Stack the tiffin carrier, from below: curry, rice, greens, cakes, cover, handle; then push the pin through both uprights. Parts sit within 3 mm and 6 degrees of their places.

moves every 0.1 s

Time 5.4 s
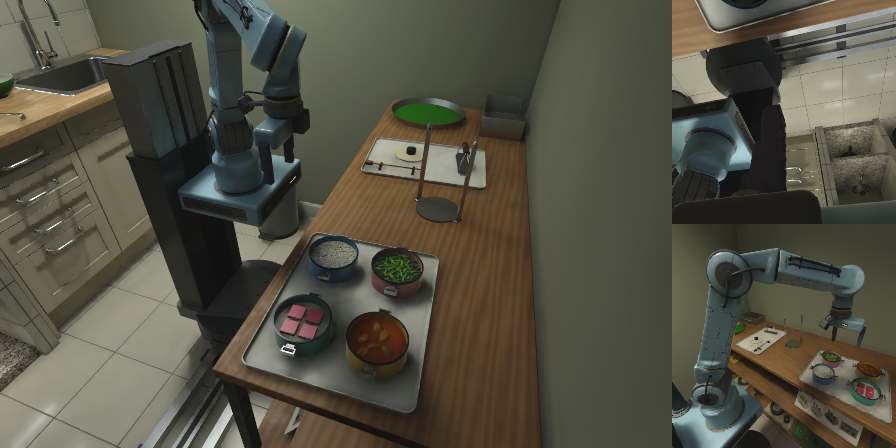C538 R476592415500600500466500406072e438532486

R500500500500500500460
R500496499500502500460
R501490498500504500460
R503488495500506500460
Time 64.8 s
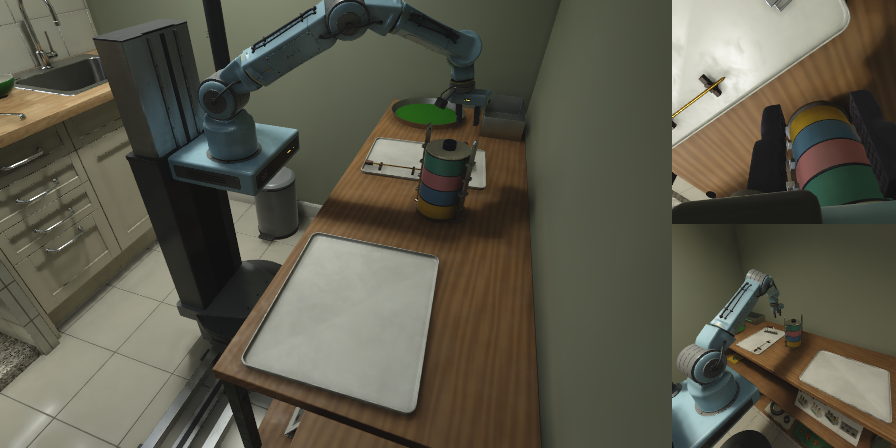C538 R591618521517599502578488439040e507545506

R515524529501482496500
R515526529501482496500e513526503
R514529528502483495500
R513532526502483495500
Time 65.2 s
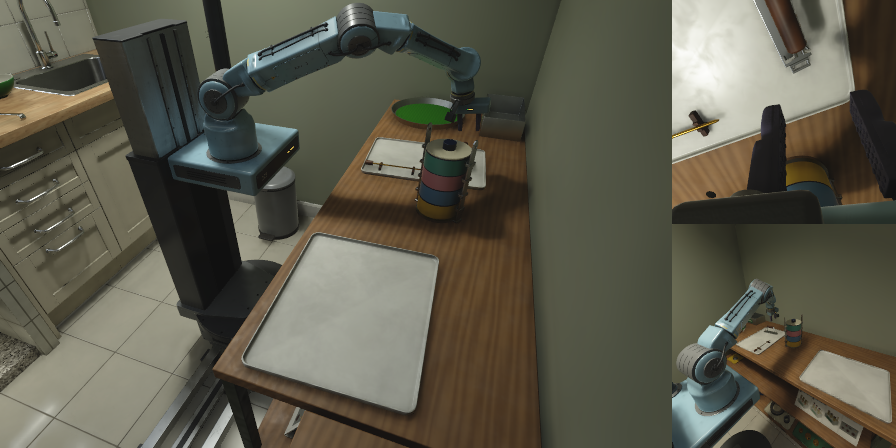C538 R599631535522597510592483466040e513556508

R510532522502485496500
R507527515502489497500
R504520506501493498500
R501510502500496499500
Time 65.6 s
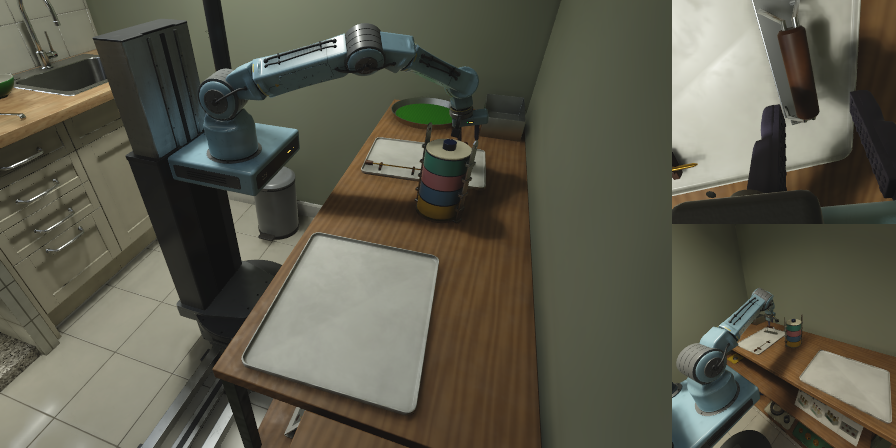C538 R602643542524596517596479482040e517566510

hold
hold
hold
R500500500
R501503501
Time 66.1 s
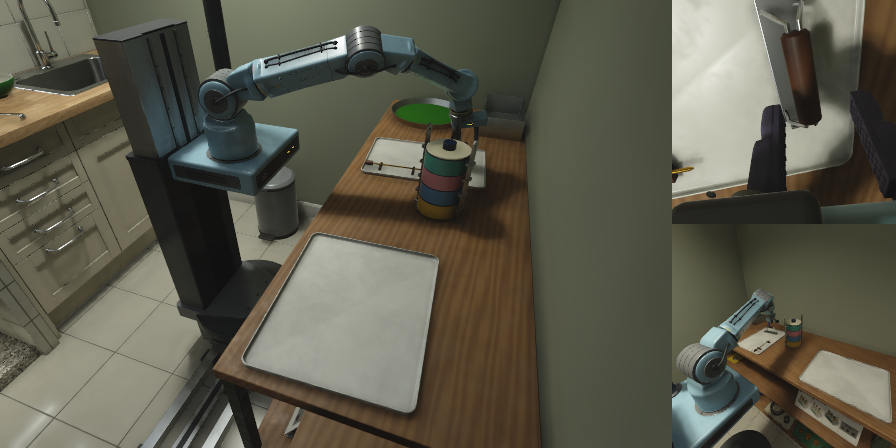C538 R602644543524596517596479484040e517567510

R503508502
R505514502
R506519503
R505520504
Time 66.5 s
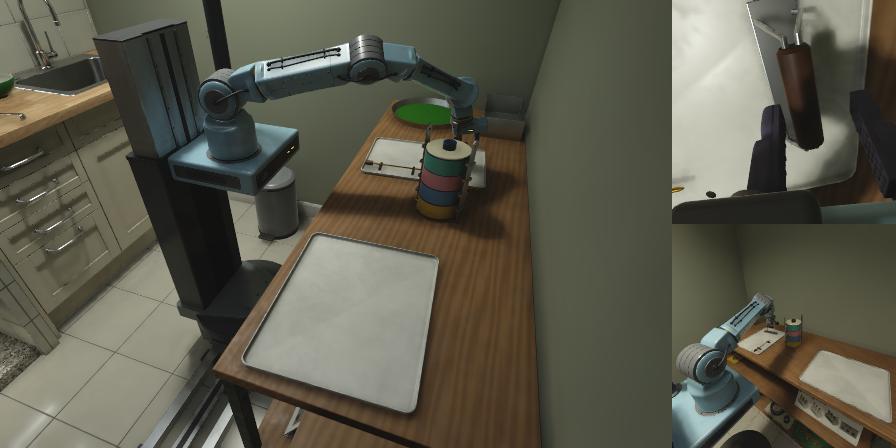C538 R604651544524596517596479484040e519572511

R504517503
R504510501
R504504500
R503499500
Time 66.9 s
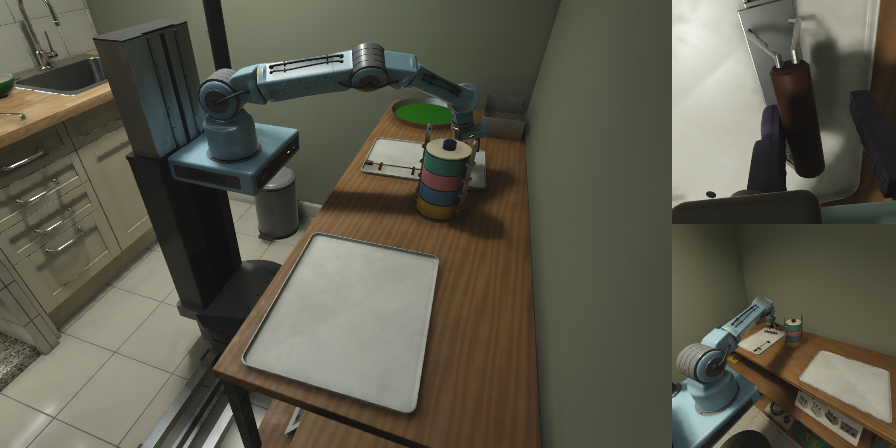C538 R606654544524596517596479484040e520577513

hold
hold
R500500500500500500460
hold
hold
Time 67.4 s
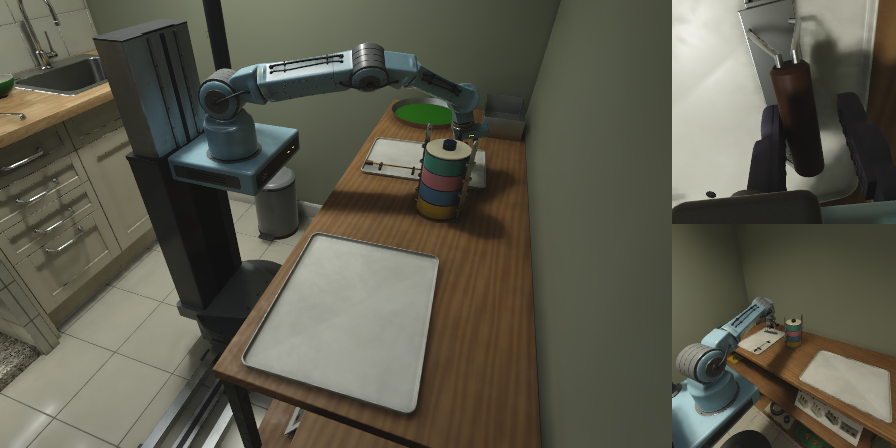C538 R606654544524596517596479484026e520577513

hold
hold
hold
hold
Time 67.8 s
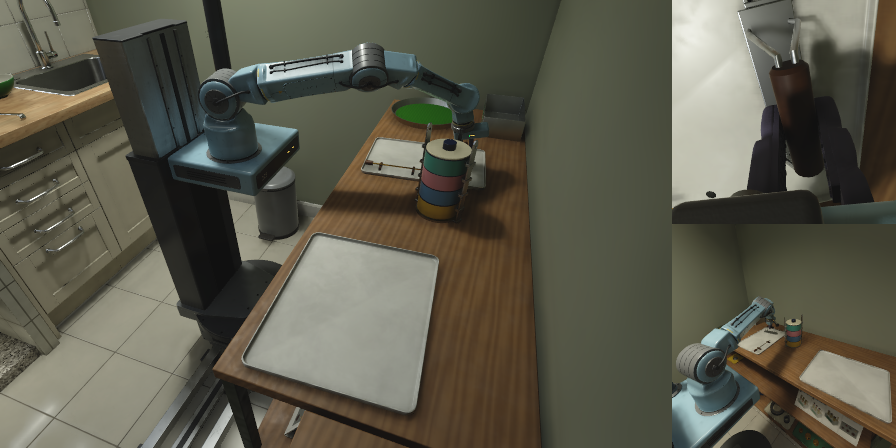C538 R606654544524596517596479484019e520577513

hold
R500493500
R500484500500502500500
R500476498500507500500
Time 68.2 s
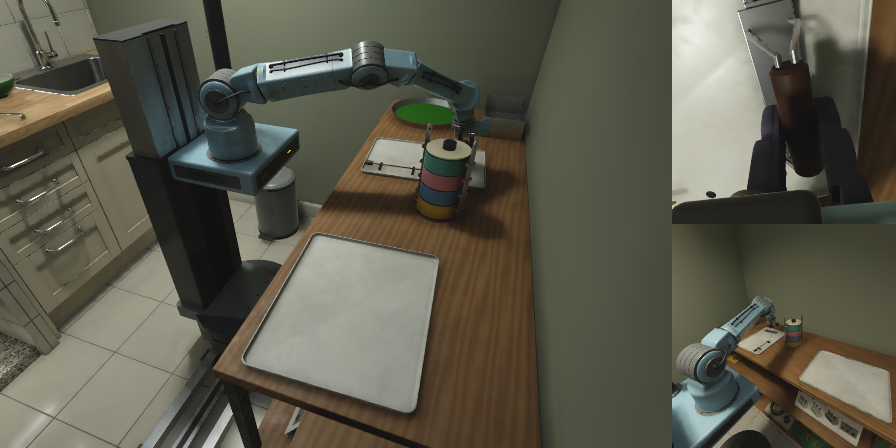C538 R606651544524596516596479482019e520575513

R499471496500512500500
R498469494500515500500
R496468491500517500500
R495469488500518500500
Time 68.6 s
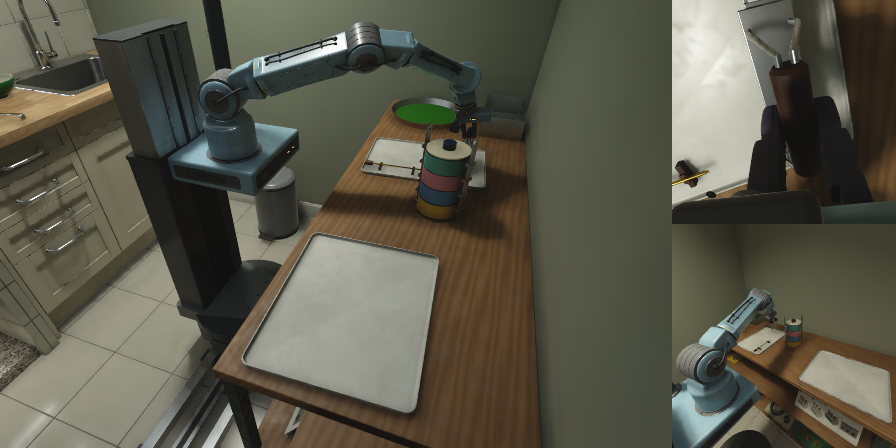C538 R605638542527596511590479462019e517564514

R495471487500519500500
R494473486500518501500
R494475486500518501500
R493476484500518500500
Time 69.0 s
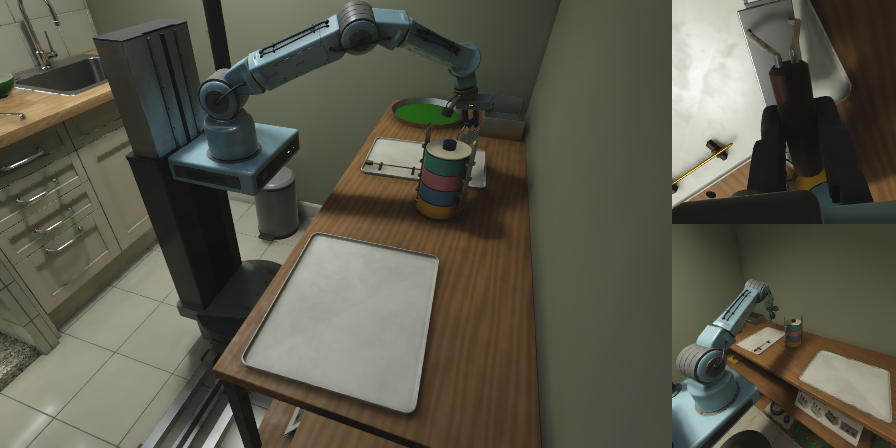C538 R603627536529596504578479441019e512553515

R493476484500518500500
R492477483500518500500
R492479483500518500500
R492479483500518500500
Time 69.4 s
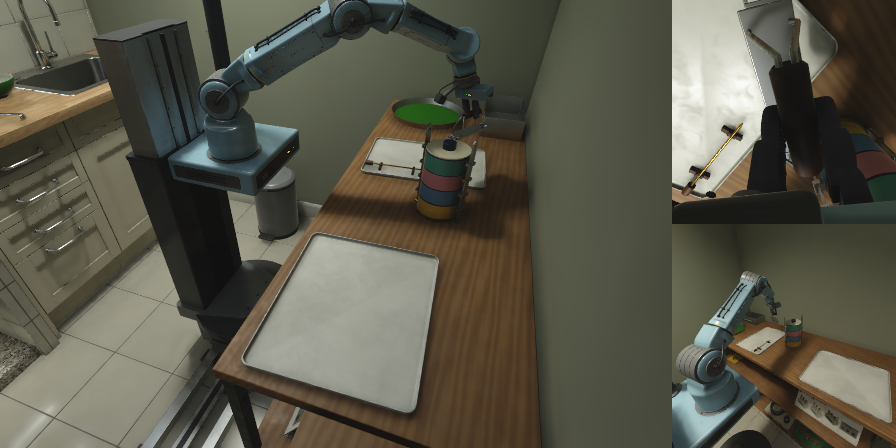C538 R599617529529596496558479421019e508544515

R492479483499518500500e492487500
R492480483499518501500
R492481482500518501500
R492482482500518500500
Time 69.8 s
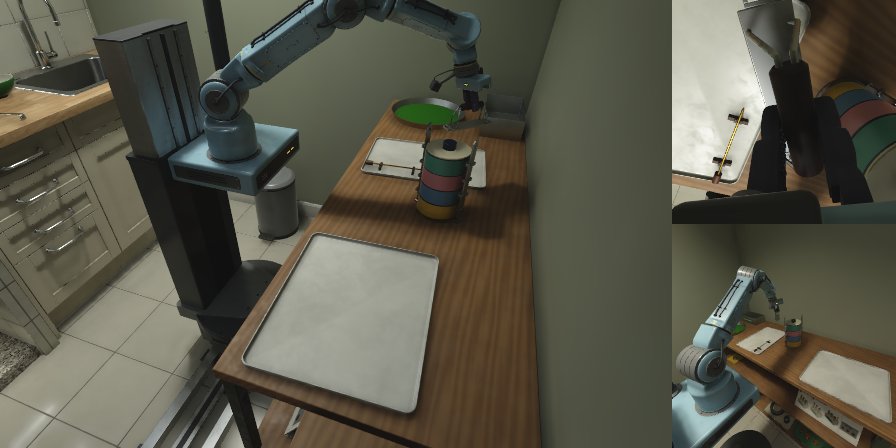C538 R595607520526596487531479407019e504539515

R491482482500518500500
R490482482500518500500
R491482481500518500500
R490483480500519500500
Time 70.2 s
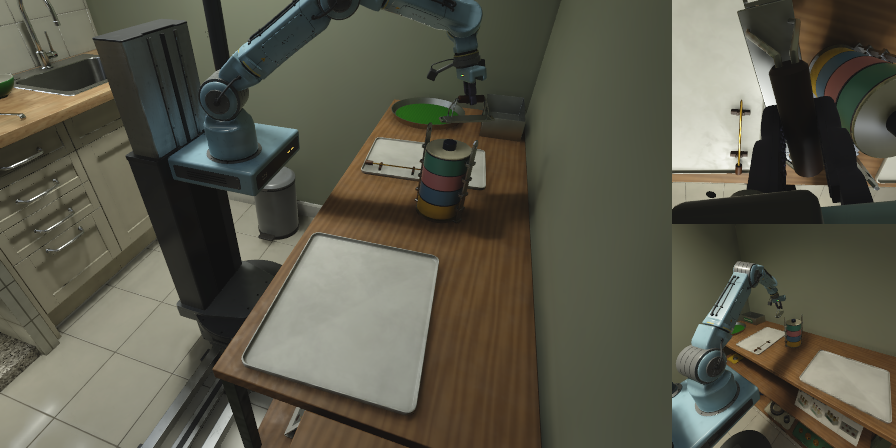C538 R591599512522596481503479402019e501534515

R490484480500518500500
R489484479500518501500
R489484478500518501500
R489484477499518500500
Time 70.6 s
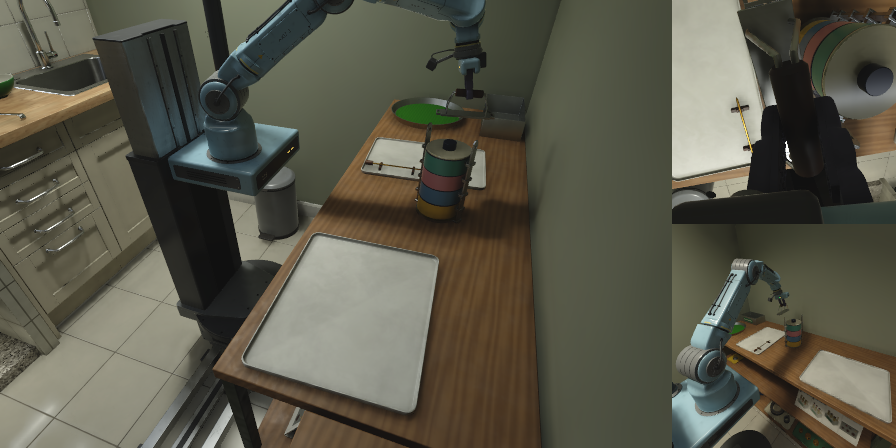C538 R587592503515596476476480405019e498531515

R488485477499518500500
R488486477500518500500
R488487475500518500500
R487489473500518500500
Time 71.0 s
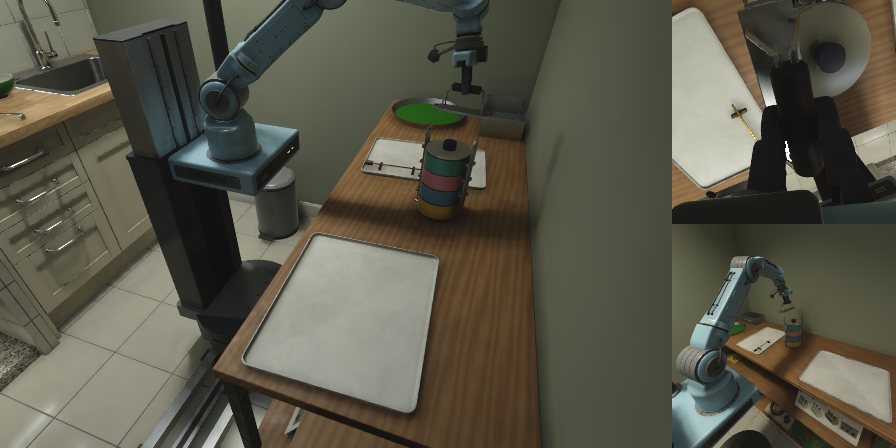C538 R582587494509596472453479414019e496529513

R486493473500518501500
R486501474500517501500
R488509477500515500500
R493513486500511500500
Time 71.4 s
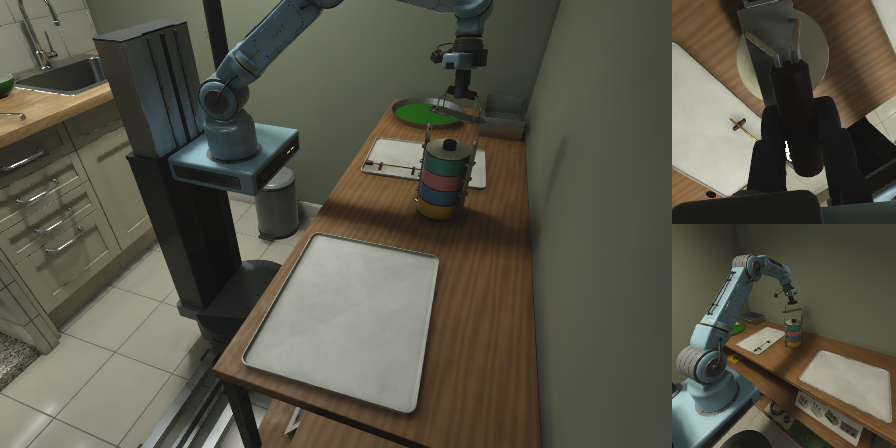C538 R575586481500596471430479431019e495529510

R497512494500508500500
R499507499
R499502500500501500500
hold
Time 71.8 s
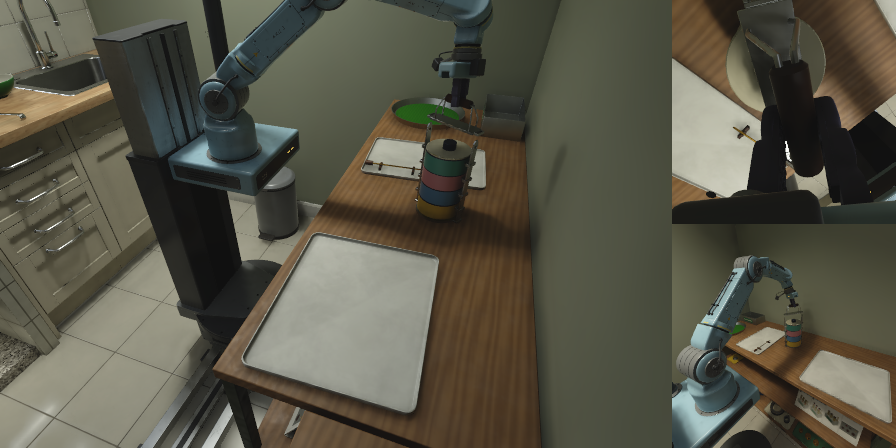C538 R574590479498596471425479437019e496530509

hold
R500502500
R499506500
R499508500499500500500
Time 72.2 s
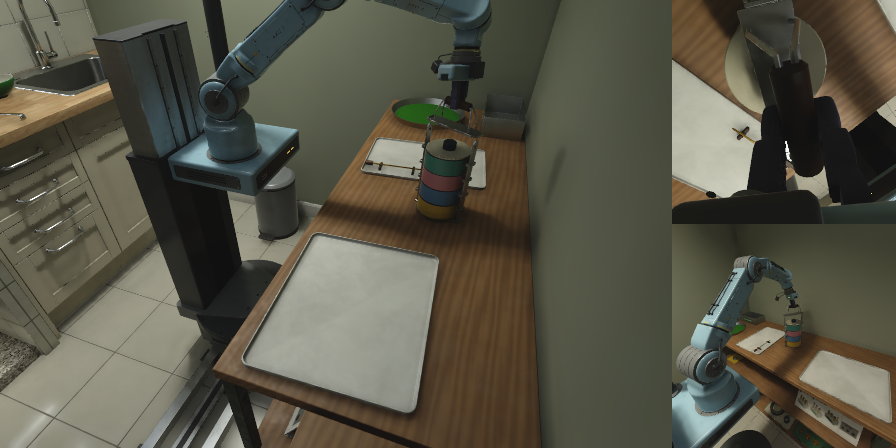C538 R574592479498596471425479437019e496530509

R499507500
hold
hold
hold
R500502500500499500500
